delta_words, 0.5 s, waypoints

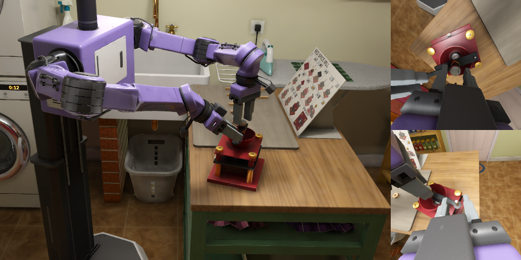R 149 643 1170, 76 61 22, 27 0 -96, 36. L 182 639 1265, 0 100 0, 75 0 66, 40. Base. Camera 851, 2 48 88, 100 -4 0

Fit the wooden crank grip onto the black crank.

R left 77 up 59 near 44 tipnear 1 cw 4 tipleft 4 L left 25 up 9 away 99 tipnear 4 ccw 28 tipright 6 B500500500
